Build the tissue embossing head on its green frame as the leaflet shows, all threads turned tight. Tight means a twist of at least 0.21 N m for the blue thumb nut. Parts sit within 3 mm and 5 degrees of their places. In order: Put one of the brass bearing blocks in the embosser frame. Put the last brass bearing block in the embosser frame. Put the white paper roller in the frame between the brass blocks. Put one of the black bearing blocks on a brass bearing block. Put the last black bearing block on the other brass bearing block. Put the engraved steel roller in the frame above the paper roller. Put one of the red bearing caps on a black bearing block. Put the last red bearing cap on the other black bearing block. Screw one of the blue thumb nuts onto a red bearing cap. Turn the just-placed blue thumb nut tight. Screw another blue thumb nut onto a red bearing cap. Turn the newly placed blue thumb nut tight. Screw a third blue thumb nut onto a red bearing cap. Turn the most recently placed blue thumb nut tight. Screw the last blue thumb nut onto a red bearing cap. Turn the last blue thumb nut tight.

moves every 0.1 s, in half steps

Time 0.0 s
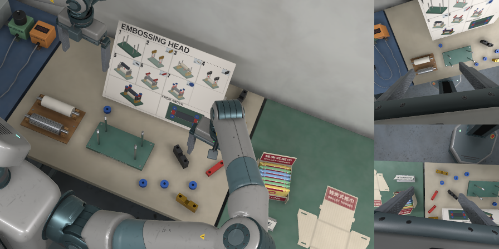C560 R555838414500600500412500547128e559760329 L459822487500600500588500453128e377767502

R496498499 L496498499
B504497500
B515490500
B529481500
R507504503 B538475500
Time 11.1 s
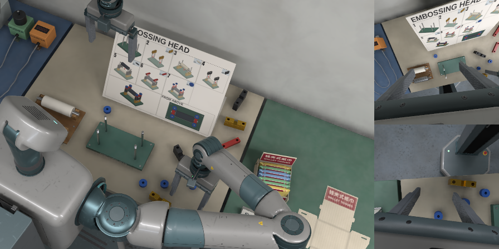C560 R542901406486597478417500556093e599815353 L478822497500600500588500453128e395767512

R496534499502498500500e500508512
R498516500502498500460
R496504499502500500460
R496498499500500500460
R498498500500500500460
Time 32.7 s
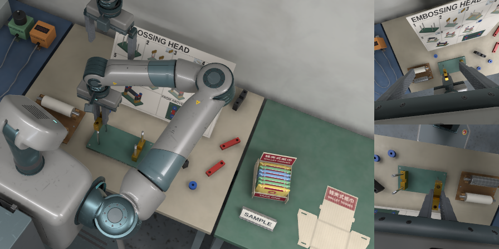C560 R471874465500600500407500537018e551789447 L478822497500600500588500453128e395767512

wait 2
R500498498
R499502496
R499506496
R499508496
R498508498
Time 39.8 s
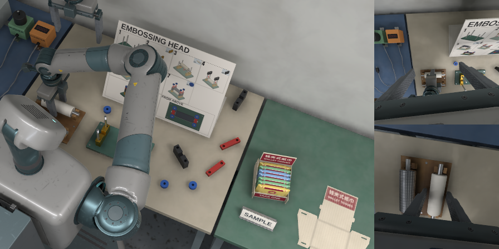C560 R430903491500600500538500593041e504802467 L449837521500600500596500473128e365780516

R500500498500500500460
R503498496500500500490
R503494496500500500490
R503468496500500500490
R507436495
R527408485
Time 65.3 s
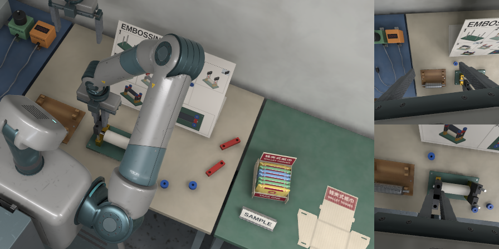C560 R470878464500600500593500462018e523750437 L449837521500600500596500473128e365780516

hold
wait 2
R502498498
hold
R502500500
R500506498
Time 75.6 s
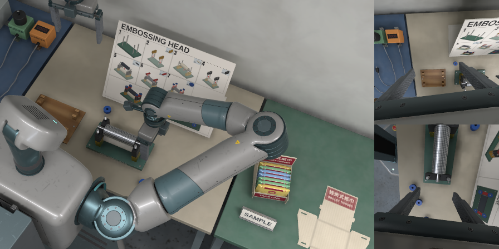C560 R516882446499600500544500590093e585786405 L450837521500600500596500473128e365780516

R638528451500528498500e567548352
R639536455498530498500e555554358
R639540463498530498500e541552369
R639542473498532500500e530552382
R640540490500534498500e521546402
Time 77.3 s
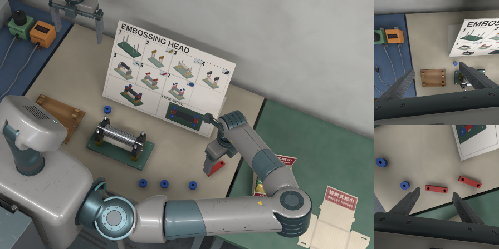C560 R569895441499600500576501565093e598803364 L450837521500600500596500473128e365780516

hold
hold
R496498499
hold
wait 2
R498524500e502524509
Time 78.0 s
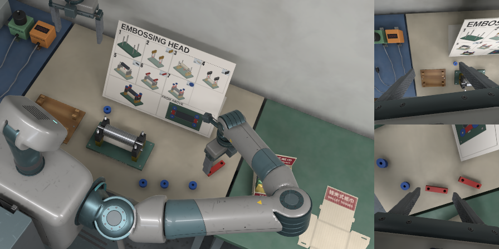C560 R569895441499600500576500565093e598802365 L450837521500600500596500473128e365780516

R498548498e504540513
R498564498e505544515
R498560498
R498540498
R496520497500500498460
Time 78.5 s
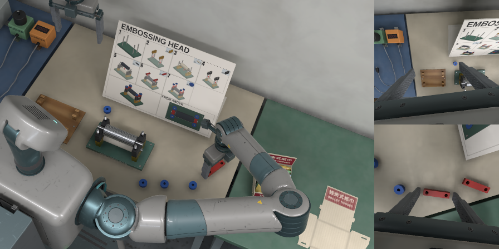C560 R569906441499600500576501565093e599809366 L450837521500600500596500473128e365780516

R498504500500500498460
R498498500500500500460
R498498500500500500490
R496494499500498500490
R486470501500496500490
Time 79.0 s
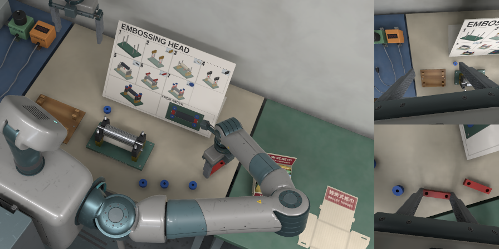C560 R569907441500600500576500565075e599809367 L450837521500600500596500473128e365780516

R467444504500494500500
R429426511500486500500
R393422516500478500500e488454561
R366426519500472500500e481448590
R355430524500470500500e476444603
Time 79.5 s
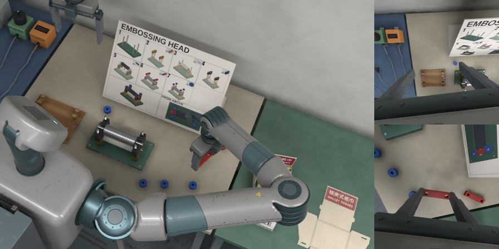C560 R554894443500600500569500573075e598803374 L450837521500600500596500473128e365780516

R351432523500470500500e468442614
R349432522500468502500e459442620
R352430521500468502500e448438623
R352430521500468502500e438436625
R354432521500470502500e430438623
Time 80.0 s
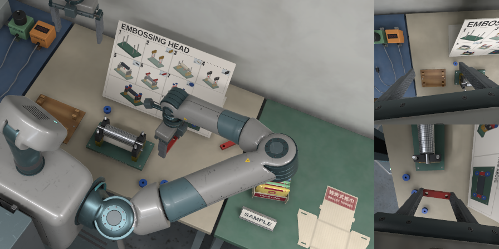C560 R524880448500600500551500586075e589790398 L450837521500600500596500473128e365780516

R360442520500472502500e425446618
R387472515500478502500e435468598
R421500509500484502500
R457514504
hold
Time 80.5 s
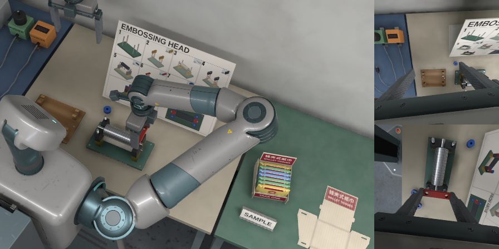C560 R503875452500600500537500593075e576783418 L449837521500600500596500473128e365780516

hold
hold
hold
hold
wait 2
R503500496
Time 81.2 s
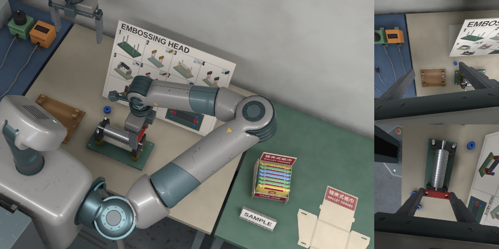C560 R502876452499600500537500593075e576783418 L450837521500600500596500473128e365780516

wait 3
R500498498
hold
hold
R498500498
R498504498
R498508498
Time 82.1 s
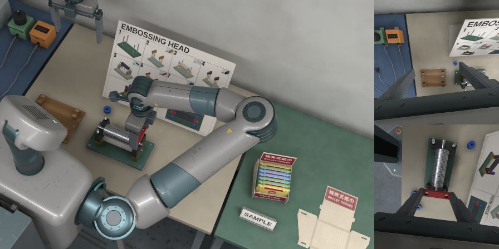C560 R502876452499600500537500593075e576783418 L450837521500600500596500473128e365780516

R498510498500500498500
R498510498
R498512498
R500512498
R500512498
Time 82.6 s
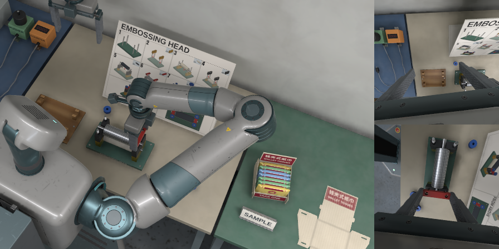C560 R502879452500600500537500593075e576785420 L450837521500600500596500473128e365780516

R500510498
R498510498
R498512498
R498512498
R500512498
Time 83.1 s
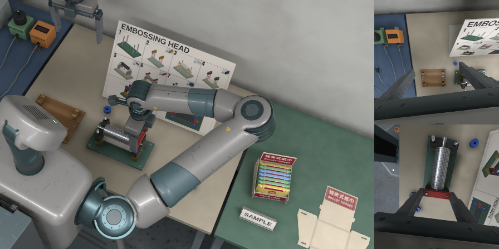C560 R502881452500600500537500593075e576787421 L450837521500600500596500473128e365780516

R500512498
R500512498
R500512498
R500508498
R498504498
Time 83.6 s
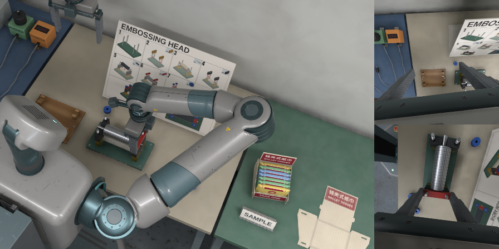C560 R502884452500600500537500593075e576789421 L450837521500600500596500473128e365780516

R498502498
hold
hold
hold
R500498498500500500512
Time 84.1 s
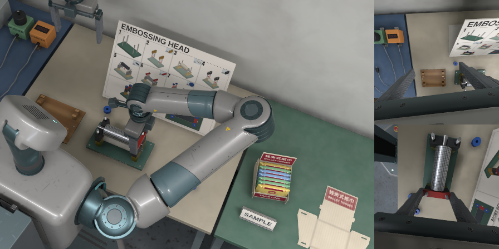C560 R502884452500600500537500593081e576789422 L450837521500600500596500473128e365780516

hold
R505496497500500500506
R527484489
R557470478502502500500e542488427
R593458471502510500500e560488387
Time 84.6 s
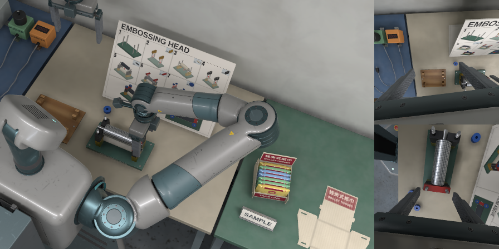C560 R507882450500600500538500593093e579788417 L449837521500600500596500473128e365780516

R620458470500520500500e569492362
R636470481500532500500e565510360
R641488498500538500500e554522376
R641510518498542500500e543536404
R636528534498542500500e528536436
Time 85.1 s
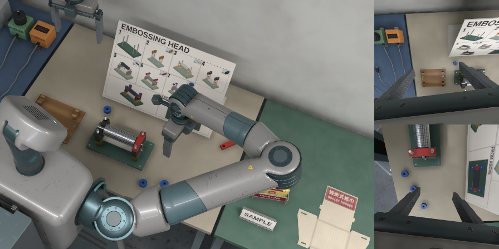C560 R535878449499600500558500581093e592790390 L450837521500600500596500473128e365780516

R632542545498542498500
R628550553500540498500
R626554554500540498500
R628554553500540498500
R631552549500540498500
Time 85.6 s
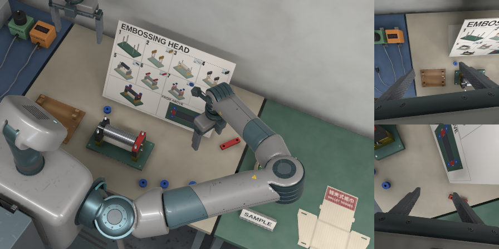C560 R562888460498600499579502561093e595799384 L450837521500600500596500473128e365780516

R630546543503538496500e505532505
R618536534503528496500e503524507
R599526525503518496500e500514508
R563514514e501512506
R531506508500504498500e499504508
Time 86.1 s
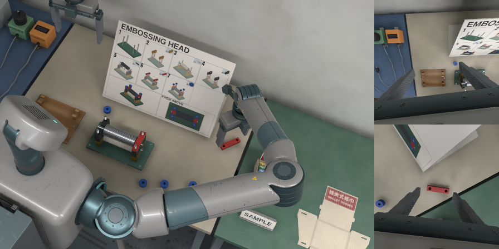C560 R582895465499600500588501548093e596803384 L450837521500600500596500473128e365780516

Re499502508
hold
hold
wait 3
R496496499
hold
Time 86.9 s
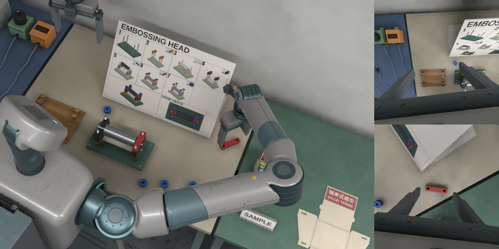C560 R583895466500600500588500547093e596803385 L450837521500600500596500473128e365780516

hold
hold
R498524500
R496550499
R496566497
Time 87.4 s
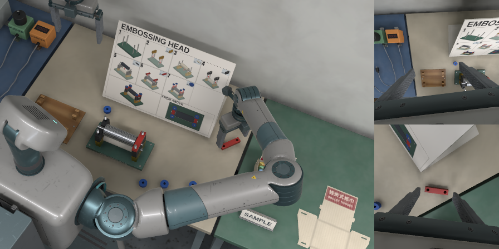C560 R583900466500600500588501547093e596805385 L450837521500600500596500473128e365780516

R498560498
R498540498
R498518498502500500460
R498504500502500500460
R498498500500500500460
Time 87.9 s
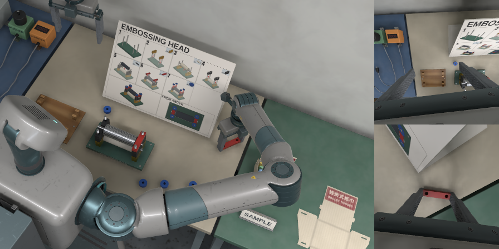C560 R583907466499600500588501547075e596809386 L450837521500600500596500473128e365780516

R498498500500500500490
R496494499500500500490
R488472498500498500490
R472446499500494500500
R438426496500488498500
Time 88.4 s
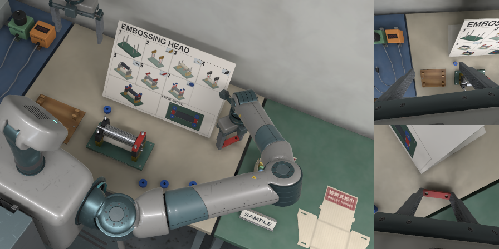C560 R580902466499600500587500549075e596808386 L450837521500600500596500473128e365780516

R403422496500482500500e488452518
R377426495500476500500e484450530
R365432495500474500500
R359440494498474500500
R357444493500474502500
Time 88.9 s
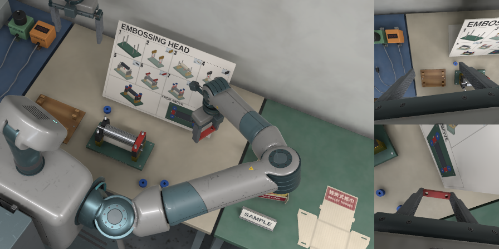C560 R555888465501600501578499563075e593798391 L450837521500600500596500473128e365780516

R356446495500474502500
R355448493500474502500e462458572
R354450495500476502500e454454581
R352452497500476502500
R352456497500476502500
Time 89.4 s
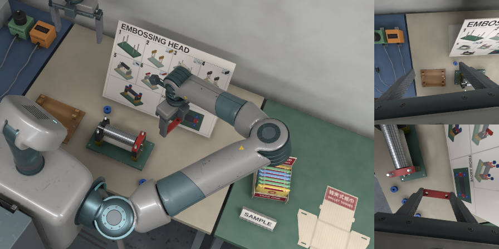C560 R526878464500600500566500576075e586789405 L450837521500600500596500473128e365780516

R352458497500474500500
R352460497500474500500e423456597
R352464497500474502500e414460598
R350470496500474502500e406464598
R350478498500474502500e400474599
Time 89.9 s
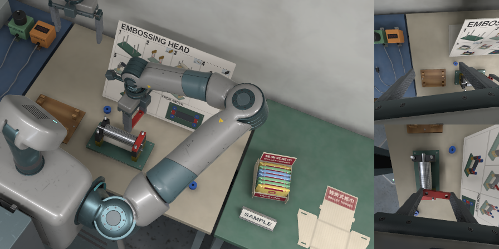C560 R495871464500600500551500586075e570780425 L450837521500600500596500473128e365780516

R352490498500474502500e394484598
R360504500500476502500e395494592
R391522498500480502500e415510575
R425536496
R462532497502494502500
